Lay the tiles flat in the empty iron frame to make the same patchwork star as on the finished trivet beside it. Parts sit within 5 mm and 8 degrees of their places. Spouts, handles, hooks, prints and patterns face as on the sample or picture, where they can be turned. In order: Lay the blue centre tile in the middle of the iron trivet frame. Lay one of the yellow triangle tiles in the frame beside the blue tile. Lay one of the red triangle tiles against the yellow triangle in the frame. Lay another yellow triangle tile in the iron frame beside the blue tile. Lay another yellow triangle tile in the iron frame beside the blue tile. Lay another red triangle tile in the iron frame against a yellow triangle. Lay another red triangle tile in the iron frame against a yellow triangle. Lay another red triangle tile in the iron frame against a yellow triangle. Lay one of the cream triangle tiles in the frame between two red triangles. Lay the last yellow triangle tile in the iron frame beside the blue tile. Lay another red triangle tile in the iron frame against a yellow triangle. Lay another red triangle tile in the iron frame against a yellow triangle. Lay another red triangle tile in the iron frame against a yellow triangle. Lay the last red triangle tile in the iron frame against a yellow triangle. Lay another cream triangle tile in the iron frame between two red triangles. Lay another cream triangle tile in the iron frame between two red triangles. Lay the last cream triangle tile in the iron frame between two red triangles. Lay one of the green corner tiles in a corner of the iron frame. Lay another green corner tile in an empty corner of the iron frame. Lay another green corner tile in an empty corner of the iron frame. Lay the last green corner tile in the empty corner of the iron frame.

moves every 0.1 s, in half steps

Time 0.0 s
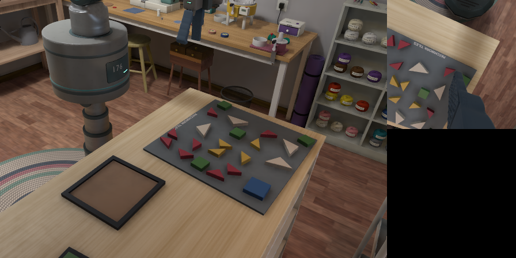C534 R504595525501600500544499590090e434479565

R499502502
B504497500
R499500502 B513490500
B525480500
B536472501
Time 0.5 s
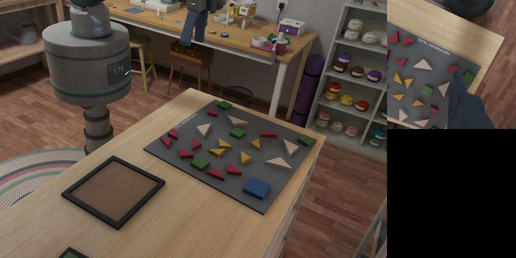C534 R508595518501600500544500590090e437480558

B543466501
B545465500
B542467500
B535473500
B524481501
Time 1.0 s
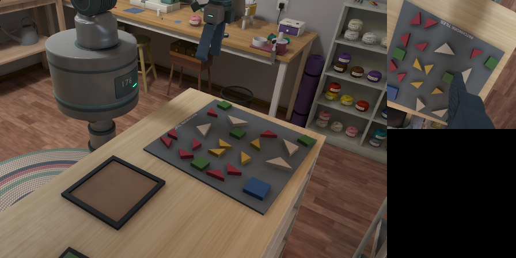C534 R520595492501600501544499590090e449479534

B511491500
hold
hold
R497502500
hold
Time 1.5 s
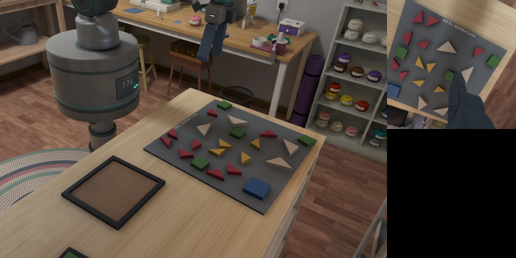C534 R520595492501600500544499590090e450479531

hold
hold
hold
R500502497500508500500
R503502490500518500500
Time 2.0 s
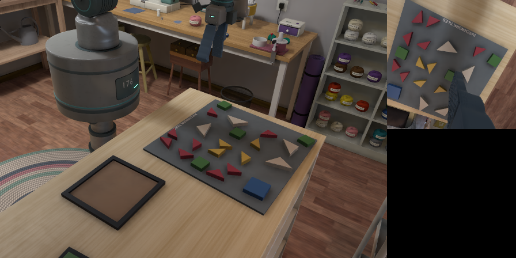C534 R521595491501600501548499588090e450479531

R510502475501542498500
R521502461501566498500
R530510445501582498500
R532518435501590498500
R536528430500594497500
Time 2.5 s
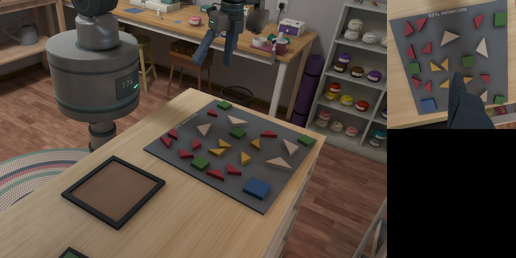C534 R528598478502600502592498540090e457484524

R535534431498596496500
R530536441498590496500
R525532451498578496500
R517522470497552498500
R507512487498528499500
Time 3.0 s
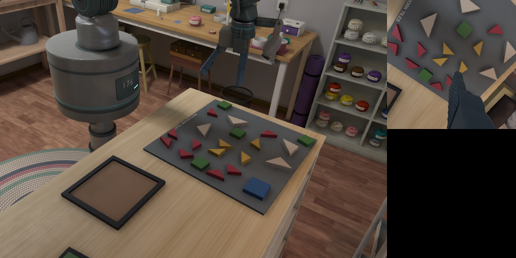C534 R535605466504600499597496477090e465493515

R500504497498512499500
hold
hold
hold
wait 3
R496502502
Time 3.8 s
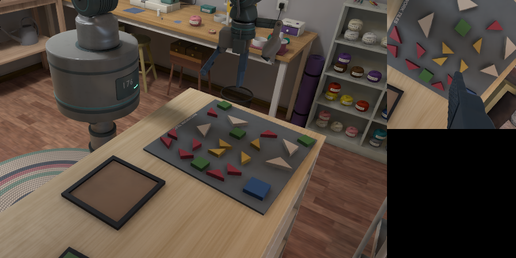C534 R535605465504600499596496472090e465493514

hold
hold
hold
R501500496500494500500
R507500487500482500479
R518502464501460498500
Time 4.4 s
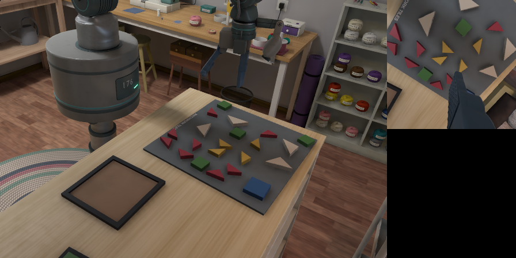C534 R536605464504600499597496478090e466494514

R532504442501440496500
R544514416501424496500
R553526403501414496500
R556544395501410496500
R556554398501412496500
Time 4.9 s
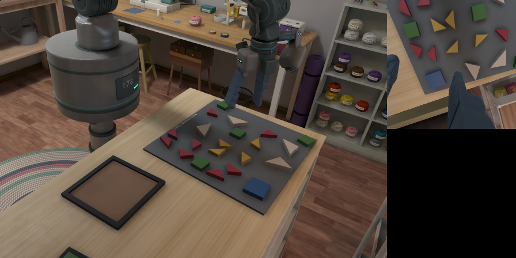C534 R548610442507600504589493544069e476512499

R547552413502422497500
R539546432502432497500
R524532456501450496500
R512520477501470496500
R503506492500486497500
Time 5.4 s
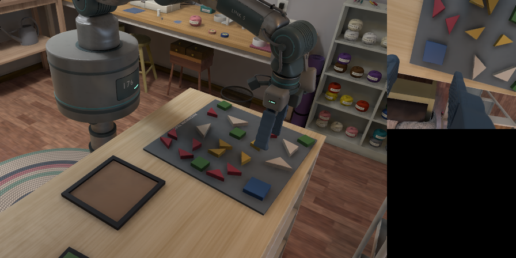C534 R557620426506599509554489584069e484544485

hold
hold
hold
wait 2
R495500506
R494500508
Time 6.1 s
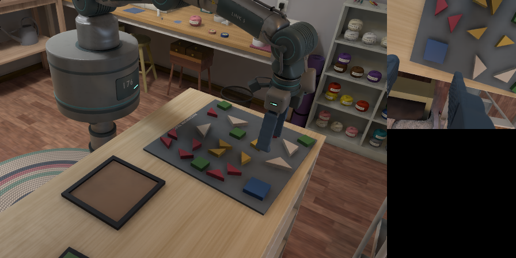C534 R558621426506599509552489585069e484546485

hold
hold
hold
R496504505
R496510505e506528499
